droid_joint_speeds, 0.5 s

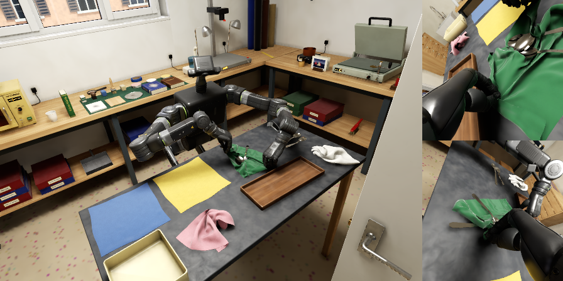R joints 99 55 -69 127 95 -70 11, 396 -111 78, -1 0 -100, 45 89 -1, 0, tips 13 50 123, 23 54 127, 4 48 126, -13 47 122, -28 49 109. L joints 95 19 -75 63 106 -75 -48, 593 15 14, 0 0 -100, 0 100 0, 0, tips 16 -49 122, 25 -52 125, 7 -49 124, -10 -43 56, -22 -42 51. Torso joints 175. Base. Camera 1253 -754 823, -70 46 -54, 59 80 -8

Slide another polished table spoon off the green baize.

[-0.09, -0.01, -0.03, -0.06, -0.01, 0.06, -0.17, 1.00, 0.000, 0.000, 0.000, 0.000, 0.000, 0.000, 0.000, 0.000, 0.000, 0.000, 0.000, 0.000, 0.000, 0.000, 0.000, 0.00, 0.00, 0.00, 0.00, 0.00, 0.00, 0.00, 1.00, 0.000, 0.000, 0.000, 0.000, 0.000, 0.000, 0.000, 0.000, 0.000, 0.000, 0.000, 0.000, 0.000, 0.000, 0.000, 0.000, 0.000, 0.000, 0.000]
